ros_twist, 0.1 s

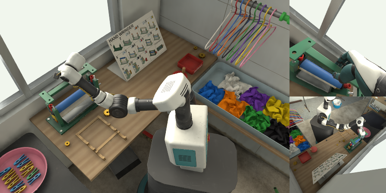R 680 -212 249, 0 -1 -100, 87 -50 0, 21, tips 15 29 124, 22 65 125, 4 65 125, -13 65 122, -27 63 109. Base. Camera 105 597 1255, 12 -61 -78, -98 -20 0

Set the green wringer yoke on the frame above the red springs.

twist: {linear: {x: -0.002, y: -0.007, z: -0.081}, angular: {x: 0.00, y: 0.00, z: 0.00}}
gripper: {position: 0.006}
thumb: {thumb_x: 0.000, thumb_y: 0.000, thumb_z: 0.000}
index: {index_x: -0.003, index_y: 0.009, index_z: 0.000}
middle: {middle_x: 0.000, middle_y: 0.000, middle_z: 0.000}
ring: {ring_x: 0.000, ring_y: 0.000, ring_z: 0.000}
little: {little_x: 0.000, little_y: 0.000, little_z: 0.000}
cmd_vel: {linear: {x: 0.000, y: 0.000}, angular: {z: 0.00}}
